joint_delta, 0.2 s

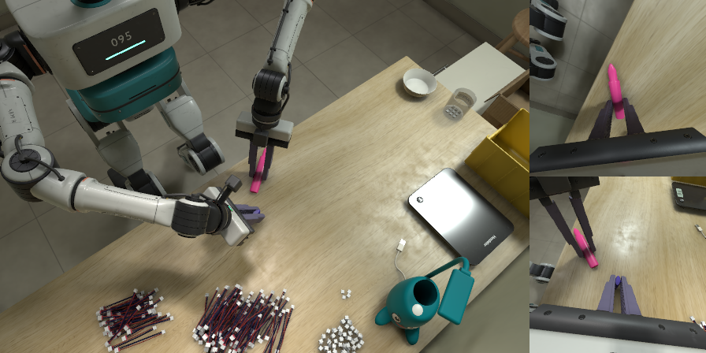R joints 92 12 -100 55 -54 62 -56, 590 49 28, 0 57 -82, 100 0 0, 12. L joints -59 143 50 107 107 -45 6, 496 127 16, 21 -27 -94, 79 61 0, 24. Torso joints 186. Camera 862 -144 885, -36 28 -89, 60 80 1

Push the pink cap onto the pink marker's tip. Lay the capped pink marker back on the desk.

R500500500500500500500488 L500500500500500500500476
